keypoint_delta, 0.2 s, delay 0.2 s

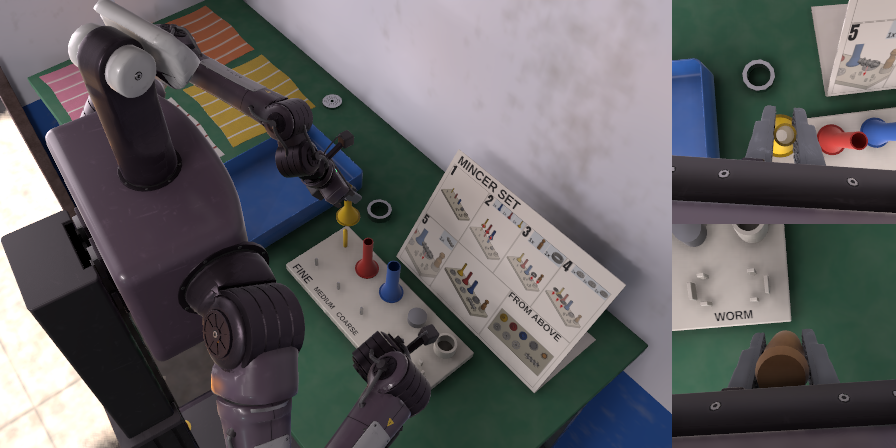R 111 1134 484, 27 94 21, 62 0 -79, 32. L 24 1087 892, 51 82 26, 45 0 -90, 15. Base. Camera 1267, -1 80 60, 100 1 0

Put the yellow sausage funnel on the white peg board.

R500500500504500495497500505 L494507482498501503502501495
